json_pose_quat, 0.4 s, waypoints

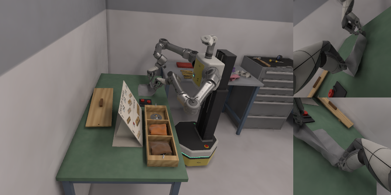R 542 -124 76, 0 0 -100, 98 20 0, 0, tips 18 45 133, 19 58 134, 7 49 68, -11 46 60. L 534 69 86, 46 -12 -88, -61 68 -42, 0, tips 17 -43 135, 18 -57 136, 7 -48 68, -11 -47 60. Base. Camera 828 1554 866, -13 -85 -51, -99 11 7
{"right": {"position": [0.542, -0.124, 0.076], "rotation": [0.001, -0.634, -0.773, 0.001], "gripper": 0.000, "thumb": [0.018, 0.045, 0.133], "index": [0.019, 0.058, 0.134], "middle": [0.007, 0.049, 0.068], "ring": [-0.011, 0.046, 0.060]}, "left": {"position": [0.534, 0.069, 0.086], "rotation": [0.197, -0.371, 0.895, -0.151], "gripper": 0.000, "thumb": [0.017, -0.043, 0.135], "index": [0.018, -0.057, 0.136], "middle": [0.007, -0.048, 0.068], "ring": [-0.011, -0.047, 0.060]}, "base": [0.000, 0.000, 0.000]}

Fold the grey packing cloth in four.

{"right": {"position": [0.541, -0.124, 0.076], "rotation": [0.001, -0.634, -0.773, 0.002], "thumb": [0.021, 0.068, 0.122], "index": [0.022, 0.035, 0.123]}, "left": {"position": [0.532, 0.069, 0.085], "rotation": [0.192, -0.373, 0.896, -0.147], "thumb": [0.021, -0.074, 0.121], "index": [0.023, -0.026, 0.120]}}
